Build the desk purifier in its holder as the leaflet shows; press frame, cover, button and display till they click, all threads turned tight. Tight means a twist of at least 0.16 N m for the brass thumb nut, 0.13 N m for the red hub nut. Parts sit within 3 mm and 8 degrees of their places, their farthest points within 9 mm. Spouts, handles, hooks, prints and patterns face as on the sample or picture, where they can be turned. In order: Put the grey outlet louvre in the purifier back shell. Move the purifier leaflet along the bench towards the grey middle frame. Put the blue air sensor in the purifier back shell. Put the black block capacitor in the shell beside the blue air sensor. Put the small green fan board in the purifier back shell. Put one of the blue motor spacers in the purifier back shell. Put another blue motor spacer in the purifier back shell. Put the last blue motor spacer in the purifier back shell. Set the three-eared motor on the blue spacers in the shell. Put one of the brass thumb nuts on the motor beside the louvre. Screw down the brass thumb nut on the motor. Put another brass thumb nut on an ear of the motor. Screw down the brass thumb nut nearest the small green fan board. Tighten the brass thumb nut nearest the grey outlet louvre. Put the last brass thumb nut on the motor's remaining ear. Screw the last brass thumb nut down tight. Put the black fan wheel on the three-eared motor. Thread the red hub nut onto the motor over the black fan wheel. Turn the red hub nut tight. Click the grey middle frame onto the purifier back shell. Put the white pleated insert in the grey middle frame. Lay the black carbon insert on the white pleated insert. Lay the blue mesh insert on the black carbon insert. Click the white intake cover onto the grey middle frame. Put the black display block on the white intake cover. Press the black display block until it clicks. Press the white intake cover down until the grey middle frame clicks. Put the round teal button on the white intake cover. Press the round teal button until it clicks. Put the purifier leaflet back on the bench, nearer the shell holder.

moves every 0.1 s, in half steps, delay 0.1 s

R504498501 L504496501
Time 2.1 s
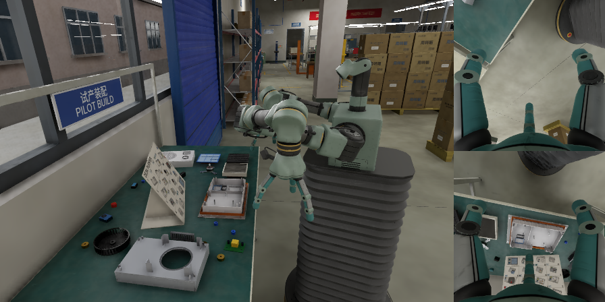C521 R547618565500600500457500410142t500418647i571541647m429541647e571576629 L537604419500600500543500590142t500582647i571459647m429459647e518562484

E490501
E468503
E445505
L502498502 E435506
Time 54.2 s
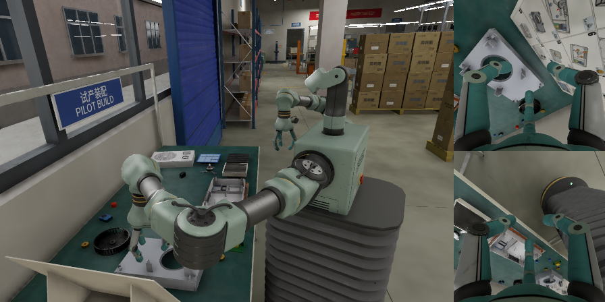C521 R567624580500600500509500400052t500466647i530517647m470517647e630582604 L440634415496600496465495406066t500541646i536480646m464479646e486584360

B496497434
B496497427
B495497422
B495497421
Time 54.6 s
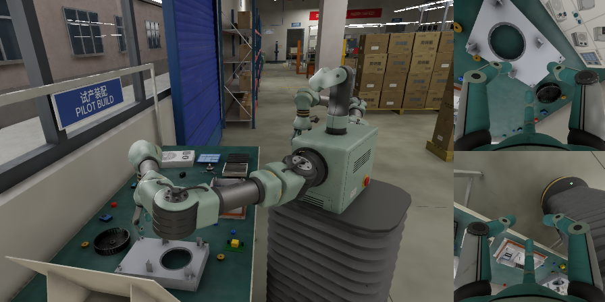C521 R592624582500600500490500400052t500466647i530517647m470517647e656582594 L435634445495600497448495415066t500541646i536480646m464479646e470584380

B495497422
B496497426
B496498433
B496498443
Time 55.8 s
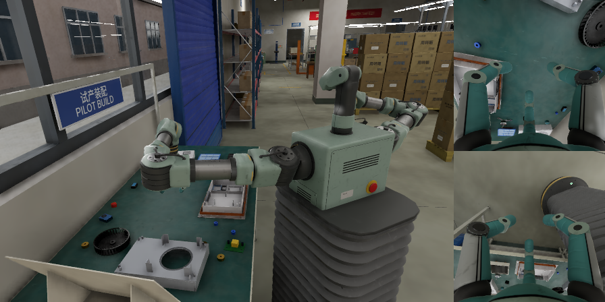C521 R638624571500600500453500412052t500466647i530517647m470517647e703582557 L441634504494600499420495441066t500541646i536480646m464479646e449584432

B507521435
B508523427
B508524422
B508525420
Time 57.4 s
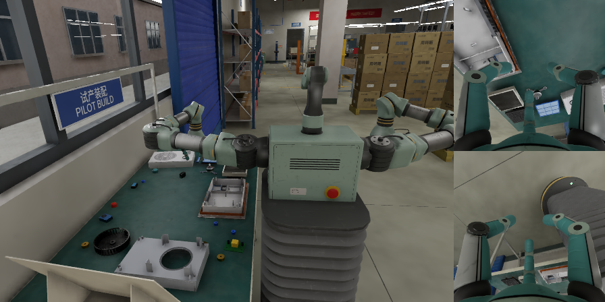C521 R661624535500600500415500448052t500466647i530517647m470517647e710582487 L457634577495600502401495490066t500541646i536480646m464479646e428584514

hold
hold
hold
L484496482500488500500
L464498466500474498500
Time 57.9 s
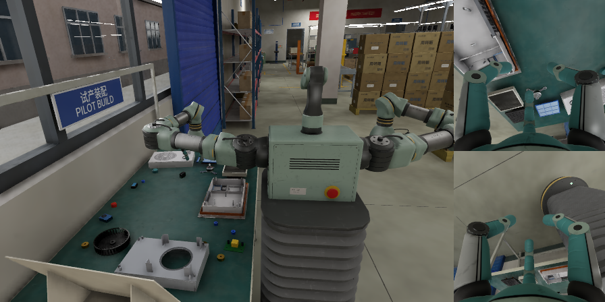C521 R661624535500600500415500448052t500466647i530517647m470517647e710582488 L457634577495600502401495490066t500541646i536480646m464479646e428584514

L430498438502452498500
L405498417501436496500
L387498399501422496500
L380498394501416496500
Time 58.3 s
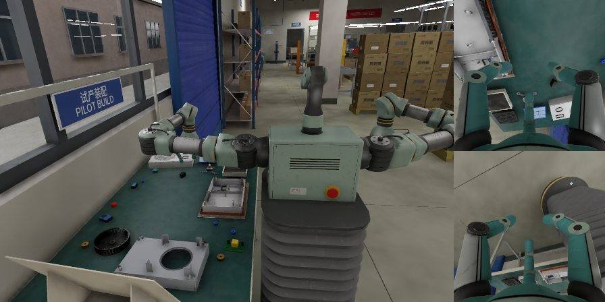C521 R661624535500600500415500448052t500466647i530517647m470517647e710582487 L448634570495600502405496469066t500541646i536480646m464479646e425588504

L378498392502414498500
L378500394502414498500
L376506399502414498500e499514395
L373516405502414498500e502496407
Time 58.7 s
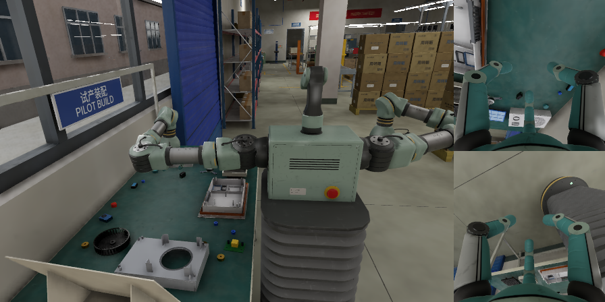C521 R661624535500600500415500448052t500466647i530517647m470517647e710582488 L428634553497600501430499429066t500541646i536480646m464479646e422596485

L369530418502414500500e505494425
L362544429504414500500
L359556439504414501500
L358562443504416501500
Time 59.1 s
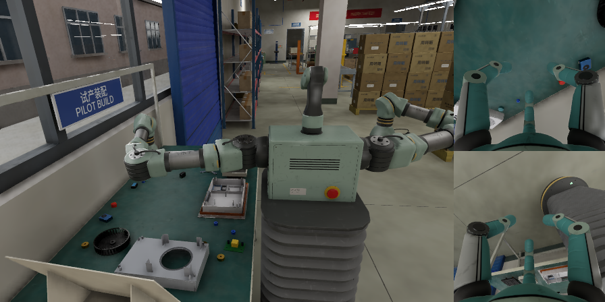C521 R661624535500600500415500448052t500466647i530517647m470517647e710582488 L407639539498600502471501404066t500541646i536480646m464479646e423596471

L358566445504416501500
L358566447504416501500e501526520
L360566447504414501500e499526538
L369564452502420504500e497522557
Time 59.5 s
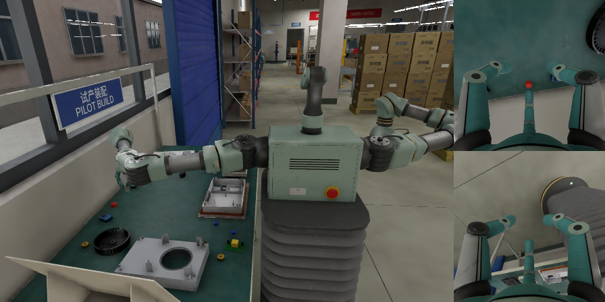C521 R661624535500600500415500448052t500466647i530517647m470517647e710582488 L383650530497600503519503402066t500541646i536480646m464479646e423600470

L399560462502436504500e499516553
L434554474502458504500
L468546488
L489536495
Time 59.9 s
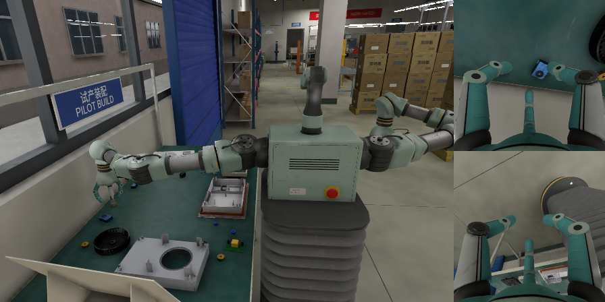C521 R661624535500600500415500448052t500466647i530517647m470517647e710582488 L365661523496600503555504417066t500541646i536479646m464479646e423603478

L498522498500498502500
L502510500
hold
L502498500
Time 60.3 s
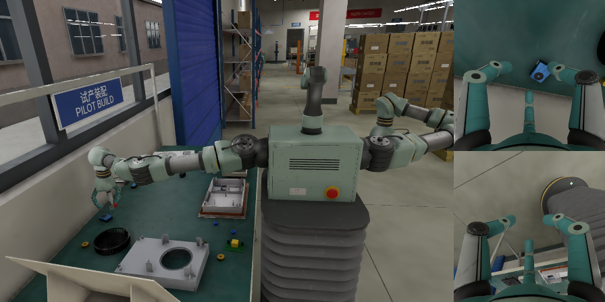C521 R661624535500600500415500448052t500466647i530517647m470517647e710582488 L363666523495600503558505419066t500541646i536479646m464479646e423604479

hold
hold
L500514498500498500500
L498532498500496502500
L498546498
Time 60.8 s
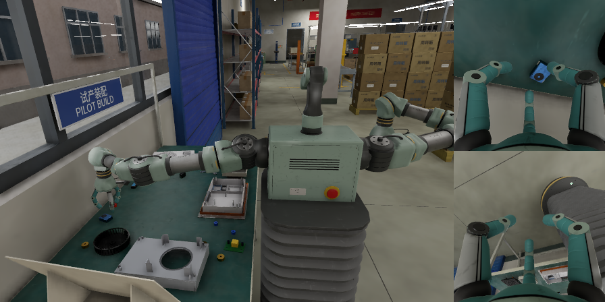C521 R661624535500600500415500448052t500466647i530517647m470517647e710582488 L363666523495600503558505419066t500541646i536479646m464479646e423605480

L500548498
L502534498
L502516498
hold
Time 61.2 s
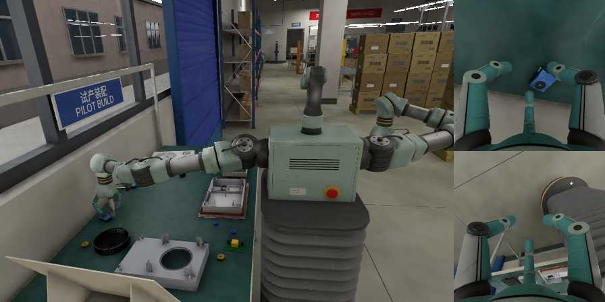C521 R661624535500600500415500448052t500466647i530517647m470517647e710582488 L363674523494600502560506420066t500541646i536480646m464479646e424607481

Lt500496500i497502500m503502500
Li496502500m504503500
Lt500496500
Lt500496500i496502500m504502500
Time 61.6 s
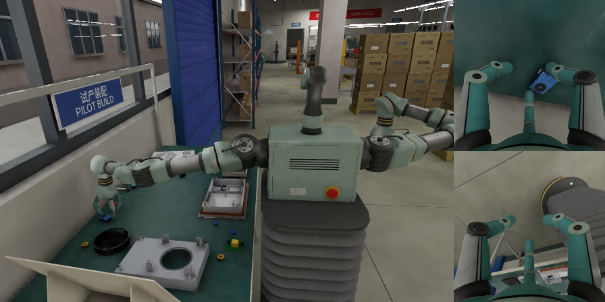C521 R661624535500600500415500448052t500466647i530517647m470517647e710582488 L363675523494600503560506420062t500539646i534481646m466481647e424608481

Lt500496500i496502500m504502500
Lt500496500i496502500m504502500
Lt500501500i496502500m501501500
Lt500501500i496502500
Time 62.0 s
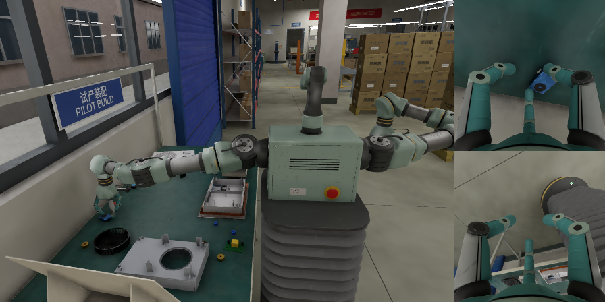C521 R661624535500600500415500448052t500466647i530517647m470517647e710582488 L363675523494600503560506420053t500535646i529483646m470482647e424608481

Li496502500m499500500
Li496502500
Li496502500
Li497502500
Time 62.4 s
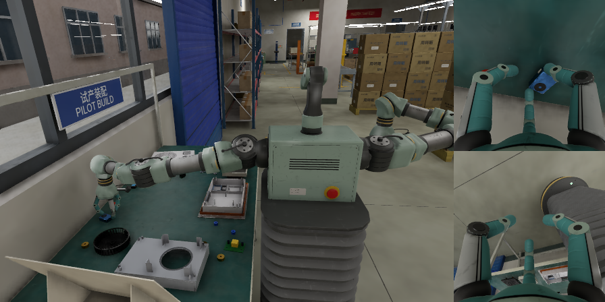C521 R661624535500600500415500448052t500466647i530517647m470517647e710582488 L363675523494600503560506420051t500536647i525485646m470482647e424608481

Li497502500
Li497502500
Li496502500
Li496502500
